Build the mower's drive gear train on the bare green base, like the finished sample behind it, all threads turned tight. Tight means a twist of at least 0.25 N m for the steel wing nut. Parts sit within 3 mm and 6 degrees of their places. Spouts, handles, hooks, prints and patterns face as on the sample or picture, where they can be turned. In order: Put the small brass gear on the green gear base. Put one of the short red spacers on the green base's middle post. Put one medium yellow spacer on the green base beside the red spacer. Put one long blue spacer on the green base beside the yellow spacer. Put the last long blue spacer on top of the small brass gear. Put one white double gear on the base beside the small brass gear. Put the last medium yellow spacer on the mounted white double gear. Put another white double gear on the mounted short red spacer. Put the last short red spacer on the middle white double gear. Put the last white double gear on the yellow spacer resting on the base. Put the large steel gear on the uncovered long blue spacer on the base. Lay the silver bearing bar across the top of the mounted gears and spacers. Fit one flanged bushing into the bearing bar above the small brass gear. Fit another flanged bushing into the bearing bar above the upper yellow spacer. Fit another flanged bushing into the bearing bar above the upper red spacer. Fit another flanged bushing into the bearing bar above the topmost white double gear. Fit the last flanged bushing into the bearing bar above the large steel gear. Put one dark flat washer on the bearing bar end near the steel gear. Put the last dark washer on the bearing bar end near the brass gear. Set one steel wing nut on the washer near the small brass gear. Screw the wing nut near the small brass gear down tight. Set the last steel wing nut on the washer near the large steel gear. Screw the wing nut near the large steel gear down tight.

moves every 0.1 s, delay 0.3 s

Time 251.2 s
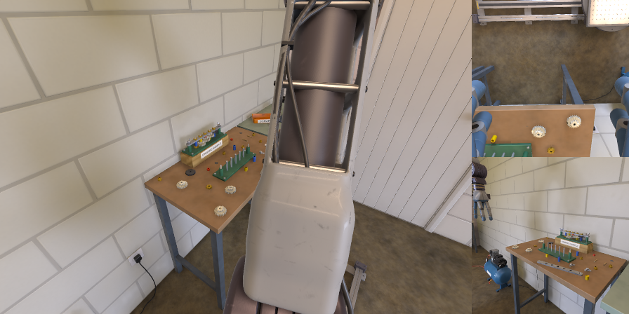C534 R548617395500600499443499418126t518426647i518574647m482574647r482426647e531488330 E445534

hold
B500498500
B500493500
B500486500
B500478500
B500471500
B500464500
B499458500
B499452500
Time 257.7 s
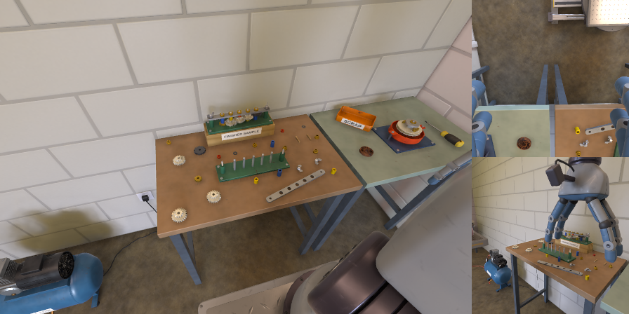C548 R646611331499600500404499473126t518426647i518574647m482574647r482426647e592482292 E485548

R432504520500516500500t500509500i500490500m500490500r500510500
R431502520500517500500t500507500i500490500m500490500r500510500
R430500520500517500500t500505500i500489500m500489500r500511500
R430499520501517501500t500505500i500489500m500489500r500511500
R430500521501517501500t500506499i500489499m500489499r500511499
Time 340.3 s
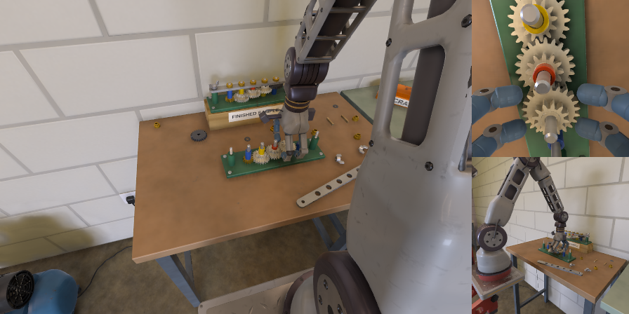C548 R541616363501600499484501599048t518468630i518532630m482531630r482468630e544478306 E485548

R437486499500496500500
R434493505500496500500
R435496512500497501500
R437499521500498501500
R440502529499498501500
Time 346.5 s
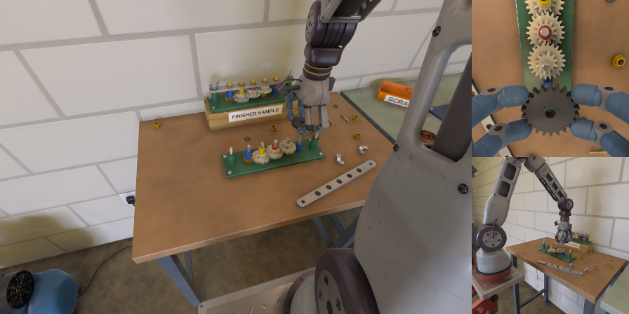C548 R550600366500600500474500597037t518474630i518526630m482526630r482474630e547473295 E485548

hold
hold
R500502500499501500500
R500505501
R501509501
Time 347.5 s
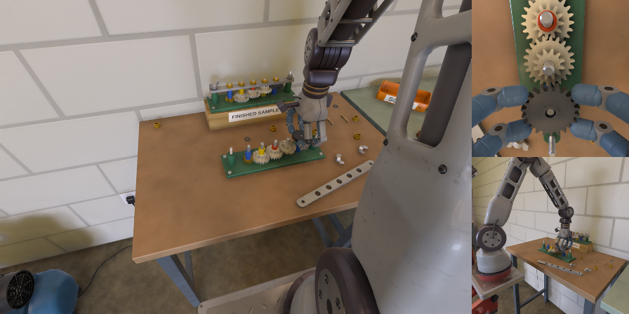C548 R551610366500600499475501597037t518474630i518526630m482526630r482474630e548476303 E485548

hold
hold
R500500500t500503499i500495499m500495499r500505499
R500501500t500500499i500499500m500499500r500501500
R500502500t500499500i500501500m500501500r500499500
hold
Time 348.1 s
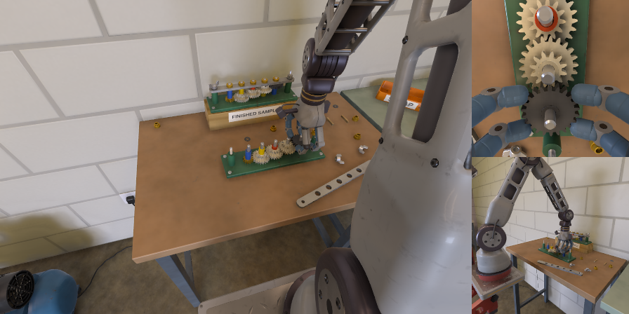C548 R551614366500600499475501597037t518474630i518527630m482526630r482474630e548478306 E485548

Rt500499500i500501499m500501499r500499499
R500500500t500499500
Rt500496500i500504500m500504500r500496500
R500498500i500503501m500503500r500497501
R502489498
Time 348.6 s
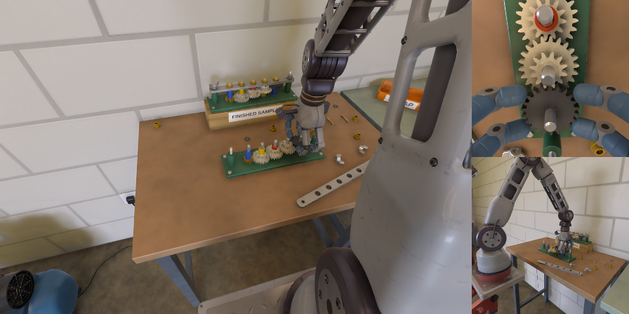C548 R551614366500600499475501597041t518472630i518528630m482528630r482472630e548478307 E485548

R505479493500498500500
R517472479500494500500r500499500
R530474464500491500500
R540485452500491500500i500501500
R541502449499491500500
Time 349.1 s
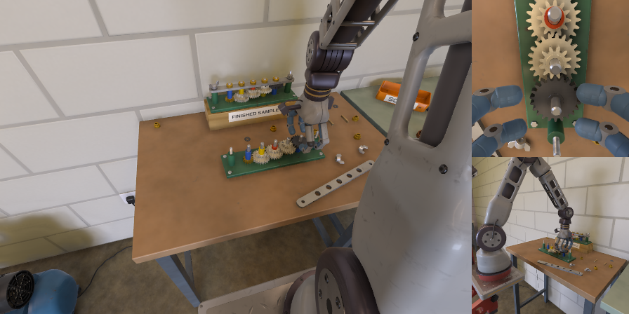C548 R553609364500600499473501596047t518468630i518531631m482531630r482469631e548476303 E485548

R536524455499490500500m500501500
R528540465499490500500
R517542480499493500500
R507531491500496499500
R501517498500498499500
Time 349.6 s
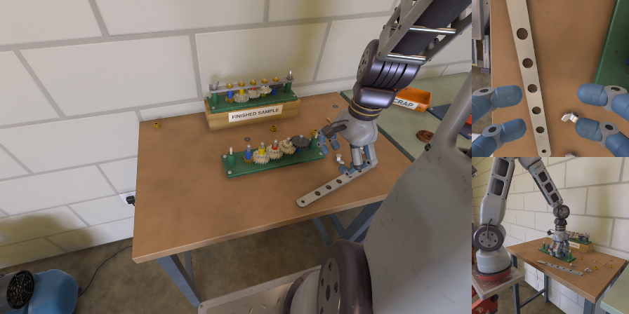C548 R571609341499600499457500590048t518468630i518532631m482532630r482468630e554470286 E485548

R500506499
hold
hold
R500505501500499500500t500501500i500498500m500498500r500502500
R501510501t500505500i500495500m500495500r500505500
R501512501500499500500t500508500i500491500m500491500r500509500
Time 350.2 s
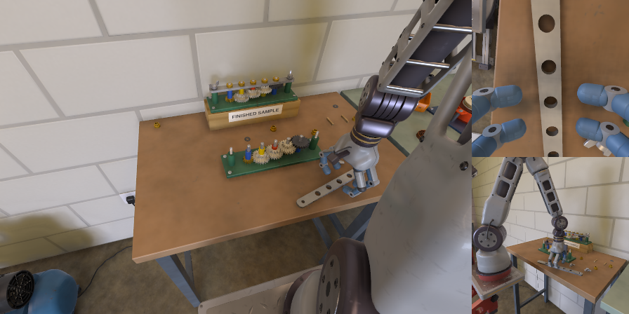C548 R574620337500600499452501587048t518468630i518532631m482532630r482468630e559474296 E485548

R501510500t500510500i500489500m500489500r500511500
R500507500t500511500i500489500m500489501r500511500
R500504500t500509500i500495500m500491500r500505500
Rt500506500i500495500m500495500r500505500
Rt500494499i500498499m500498499r500502499
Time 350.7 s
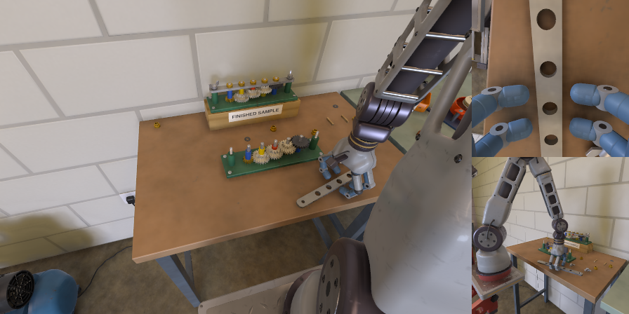C548 R575625338500600499450501587033t518476630i518524631m482524630r482476631e561476300 E485548

Rt500496498i500494497m500494497r500506497
Rt500500497i500490495m500491495r500509495
Rt500504498i500490495m500490495r500510495
hold
Ri500493497
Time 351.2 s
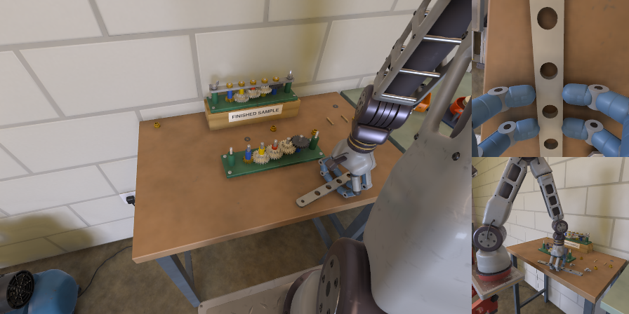C548 R575625338500600499450501587024t518478630i518518630m482518630r482482630e561476301 E485548

hold
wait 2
R500501500
hold
hold
R500500500
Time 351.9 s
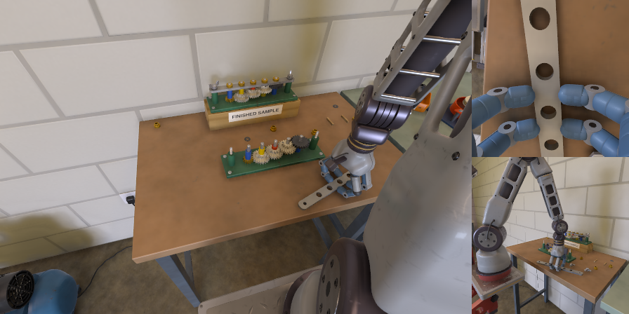C548 R575626338500600499450501587020t518479629i518515629m482517629r482482630e561477301 E485548

R500497500
R500489500500501500500
R498478501500502500500
R492462504500504500500
R483451509500507500500
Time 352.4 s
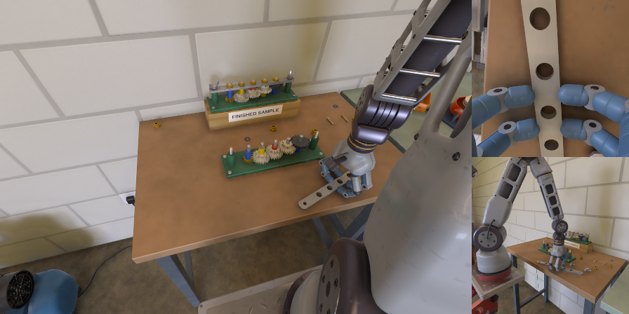C548 R575625338500600499450501587020t518480629i518515629m482517629r482482630e561476301 E485548

R468455517500508500500
R455468525500508500500
R446484531500508500500
R443494532500508500500
R443501532500508501500
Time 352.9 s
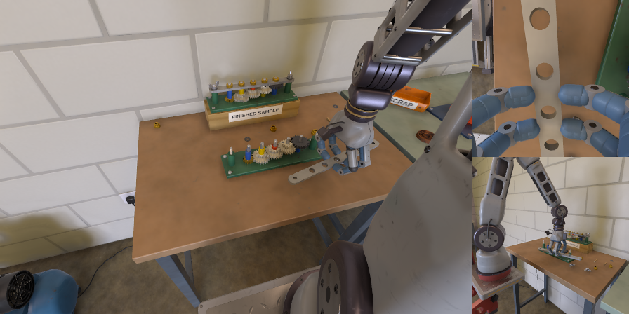C548 R565605343500600499460501591020t518479629i518515629m482517629r482482630e553470285 E485548

R446502530500507501500
R458504524500505501500
R471504516501503501500
R486503508
hold
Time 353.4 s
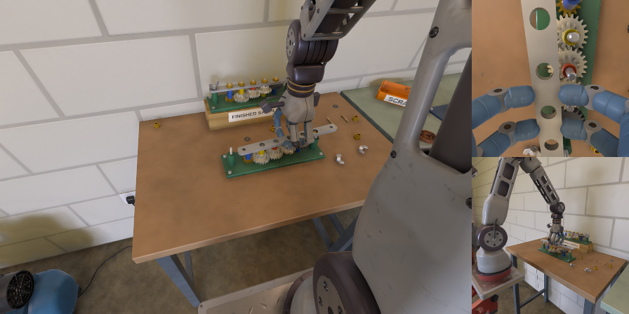C548 R537603358501600499472502596020t518480629i518515629m482517629r482482630e544472292 E485548

hold
hold
R500503500500503500500
R499507500500505501500
R499508500
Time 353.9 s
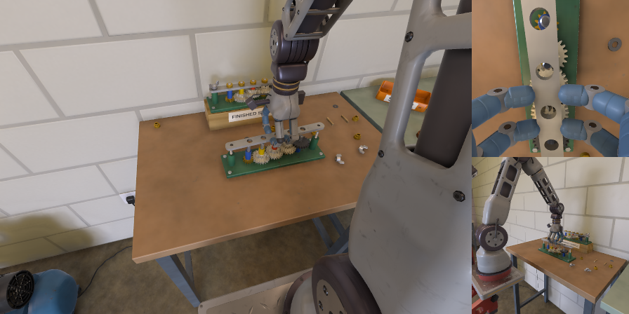C548 R532604361500600499474501597020t518479629i518515629m482517629r482482630e541473296 E485548

R500507500
R500508500
R500510500
R500510500
R500509500
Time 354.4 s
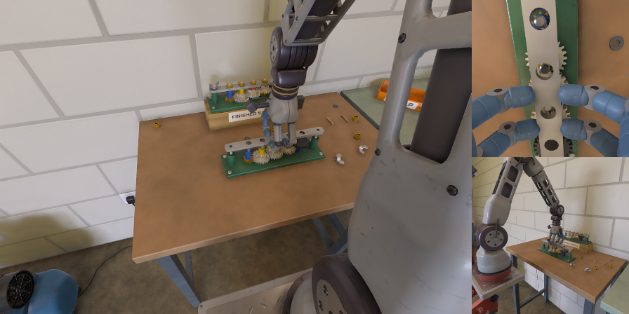C548 R532607361500600499478500598020t518479629i518515629m482517629r482482630e541474298 E485548

R500505500
hold
hold
R500501500t500502499i500495497m500494497r500508497
R500502500t500501500i500498499m500498499r500503499
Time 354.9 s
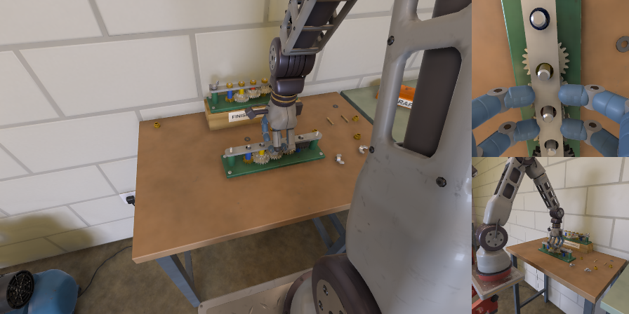C548 R532611361500600499478500598020t518479629i518515629m482517629r482482630e540476302 E485548

R500502500t500499500i500501500m500501500r500499500
R500501500
Rt500499500i500501500
R500499500t500499500m500501500r500499500
R500491502500496499500t500496500i500503500m500503500r500497500
R501483506500489499500t500494500i500509500m500508500r500493500
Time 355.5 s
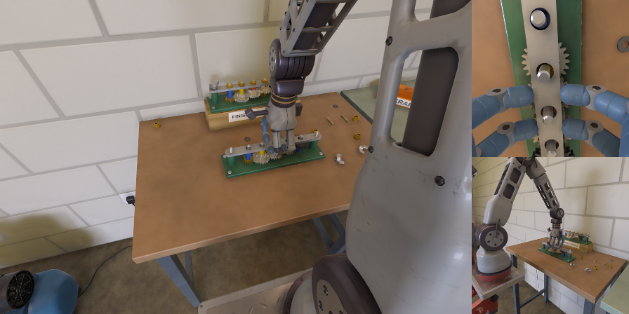C548 R532612361500600499478500598022t518478629i518517630m482518630r482480630e540476302 E485548

R502478522500476500500t500492501i500512501m500510501r500491500
R503480539499465500500t500495502
R503491550499459500500t500498501
R504506552500457500500m500502500
R505526543500457500500
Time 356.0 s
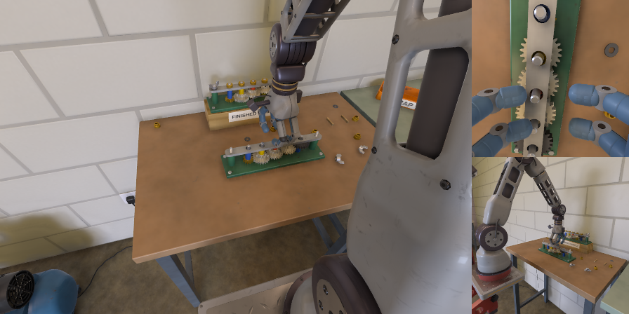C548 R532605367500600500456500590039t518471630i518526630m482527630r482473630e540475300 E485548

R505539530500459500500i500501500m500501500
R504539516501470500500
R503528506501482500500
R502514500501492500500
R501505500500497500500
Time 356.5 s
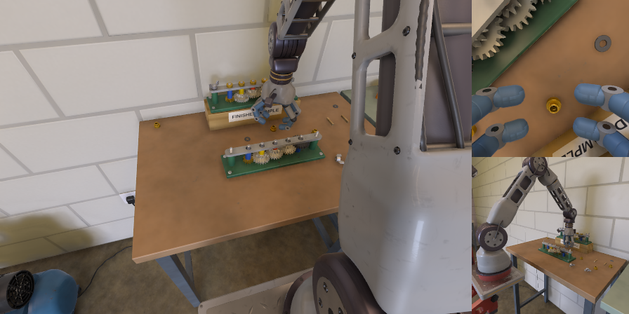C548 R534615388500600498407501537044t518470630i518530630m482530631r482470630e540485319 E485548

hold
R499500500
hold
hold
hold
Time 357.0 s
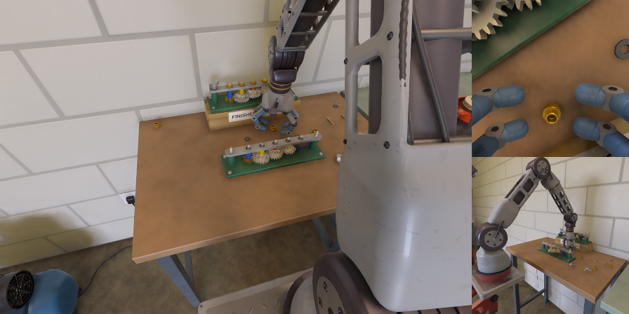C548 R535620389500600499403501526044t518470630i518530630m482530631r482470630e540489324 E485548

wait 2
R499505500t500504500i500497500m500497500r500503500
R499510499501500500500t500508500i500493500m500493500r500507500
R499513499t500510500i500490500m500490500r500510500
R500510500t500510500i500489500m500489500r500511500
R500507501t500507500i500489500m500488500r500511500
R500504500t500505500i500489500m500489500r500510500
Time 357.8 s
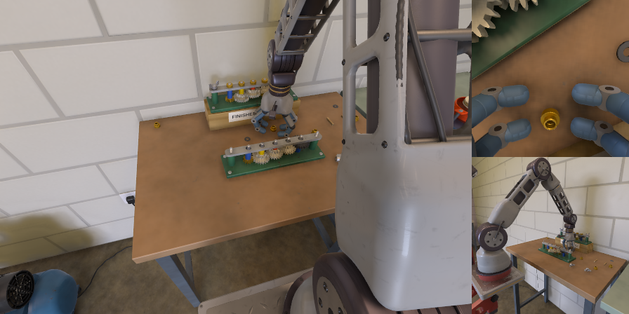C548 R535623388500600499404500526034t518476630i518526630m482526631r482475630e540490325 E485548

Rt500505500i500495500m500499500r500500501
Rt500501500i500500499m500498499r500502499
Rt500496499i500498498m500495497r500505497
Rt500497498i500495497m500491496r500509496
Rt500501497i500491495m500488494r500512494
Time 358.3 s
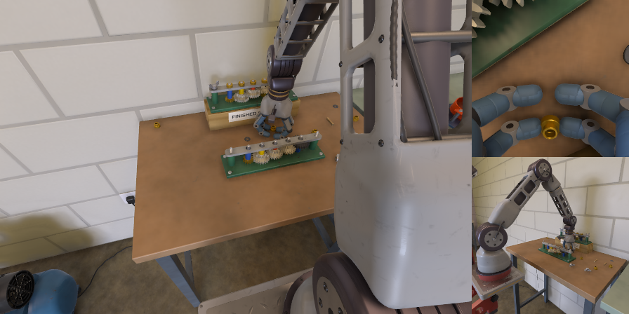C548 R535625389500600500404500526010t518486631i518512631m482516631r482483632e540491327 E485548

Rt500503498i500493496
Ri500496498
Ri500499500
hold
hold
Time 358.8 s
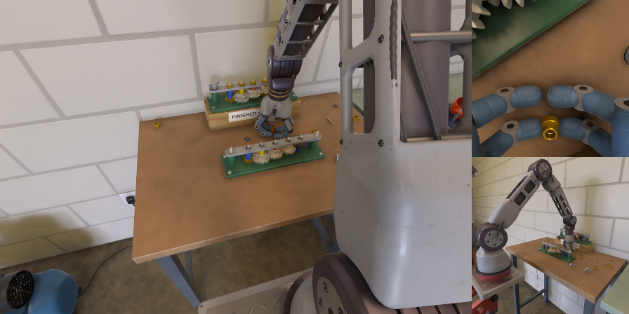C548 R535626389500600500404500526004t518485628i518505626m482515630r482484631e540491327 E485548

hold
R500499500
R500496500499501500500
R498487500496503501500
R495477499492507503500
R482465496485514506500
R467459492478520509500
R451466487475522513500
R442479483476523515500
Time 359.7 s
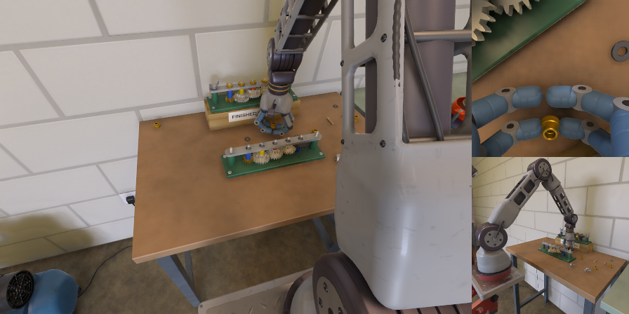C548 R534621388498600494405500531002t518486628i518504626m482515630r482484631e540490326 E485548

R436490481477522517500
R434495481479522518500
R435498481481522520500
R435499480482522522500
R437505481483523524500
